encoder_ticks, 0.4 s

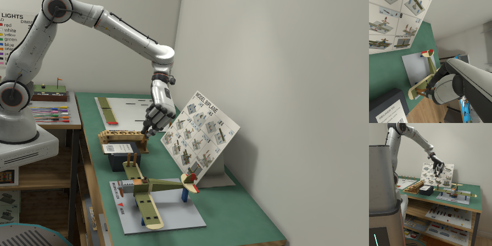R joints 38 17 98 -63 89 35, 368 -398 197, -44 23 -87, -12 -97 -20, 0, tips 21 56 176, 23 76 179, 9 64 89, -14 61 79, -31 59 72. Torso joints 485. Base. Camera -599 -1291 793, 74 56 -38, 64 -75 16
2481,2246,3162,1333,3056,2443,0,21,56,176,23,76,179,9,64,89,-14,61,79,-31,59,72,485,0,0,2048

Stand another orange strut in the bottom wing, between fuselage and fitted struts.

2530,2258,3184,1224,3088,2601,0,25,72,171,26,59,172,9,64,90,-15,61,79,-30,59,72,485,0,0,2048
